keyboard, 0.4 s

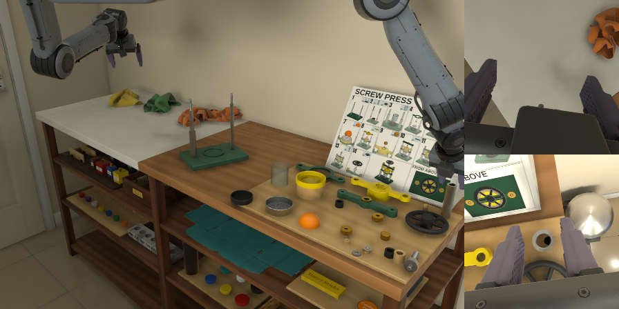R 577 525 1005, 39 83 40, 72 0 -69, 40. L -413 328 1654, -2 83 56, 100 -2 7, 94. Base. Camera 648, -1 40 92, 100 2 0

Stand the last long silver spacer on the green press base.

R> f8 x40
